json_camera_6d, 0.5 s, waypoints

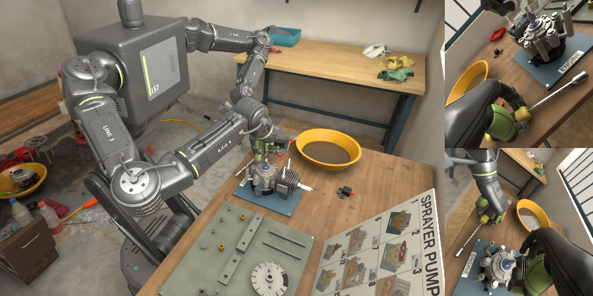R 132 29 834, 2 81 59, 70 -43 57, 15, tips 17 26 106, 17 68 108, 6 44 74, -10 40 66, -22 39 59. L 138 18 1036, 2 80 60, -75 -38 53, 22, tips 15 -27 124, 24 -64 126, 7 -64 125, -10 -43 56, -22 -42 51. Base. Camera 1476, -2 -80 -60
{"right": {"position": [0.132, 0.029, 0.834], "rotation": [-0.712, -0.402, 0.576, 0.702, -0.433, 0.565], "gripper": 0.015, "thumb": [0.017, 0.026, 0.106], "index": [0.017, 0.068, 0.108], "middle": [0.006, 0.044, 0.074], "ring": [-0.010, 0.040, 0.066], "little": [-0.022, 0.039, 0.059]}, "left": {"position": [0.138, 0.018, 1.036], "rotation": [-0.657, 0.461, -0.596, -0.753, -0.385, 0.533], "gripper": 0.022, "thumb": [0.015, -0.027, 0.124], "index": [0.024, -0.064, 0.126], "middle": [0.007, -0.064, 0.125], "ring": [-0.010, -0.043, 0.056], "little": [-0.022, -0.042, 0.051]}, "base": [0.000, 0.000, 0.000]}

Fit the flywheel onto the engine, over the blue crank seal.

{"right": {"position": [0.132, 0.028, 0.834], "rotation": [-0.712, -0.401, 0.577, 0.702, -0.421, 0.574], "gripper": 0.016, "thumb": [0.017, 0.026, 0.106], "index": [0.017, 0.068, 0.108], "middle": [0.006, 0.044, 0.073], "ring": [-0.010, 0.040, 0.066], "little": [-0.021, 0.039, 0.059]}, "left": {"position": [0.138, 0.019, 1.037], "rotation": [-0.664, 0.461, -0.589, -0.748, -0.388, 0.539], "gripper": 0.048, "thumb": [0.015, -0.015, 0.124], "index": [0.024, -0.078, 0.125], "middle": [0.007, -0.078, 0.125], "ring": [-0.010, -0.041, 0.064], "little": [-0.022, -0.039, 0.058]}, "base": [0.000, 0.000, 0.000]}
